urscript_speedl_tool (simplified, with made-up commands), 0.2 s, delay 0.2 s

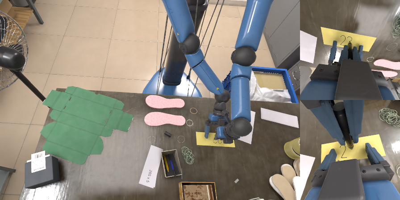R 405 954 295, -4 66 -75, -100 0 5, 94. L 399 900 275, 1 99 12, -100 0 5, 16. Base. Camera 973, 4 88 47, 100 -5 0

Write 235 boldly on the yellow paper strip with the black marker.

right: speedl(in_tool([0.000, 0.000, 0.000, 0.00, 0.00, 0.00]), a=5)
right: rq_move(0)
left: speedl(in_tool([-0.027, 0.002, -0.002, 0.00, 0.00, 0.00]), a=5)
left: rq_move(255)
set_base([0.000, 0.000, 0.00])
